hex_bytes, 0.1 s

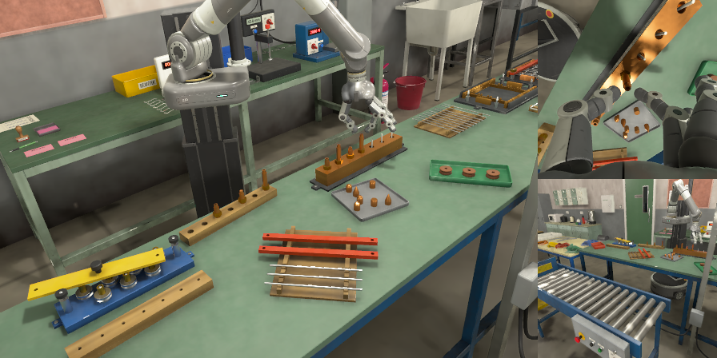R 271 646 1439, 8 100 -2, 96 -9 -27, 22, tips 0 -23 175, 30 111 168, 0 22 178, -30 111 167. Base. Camera 801, -4 50 87, 100 9 0

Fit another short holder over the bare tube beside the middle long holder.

76277C794800800800D788007F08018008277E6800800800800800800800800800
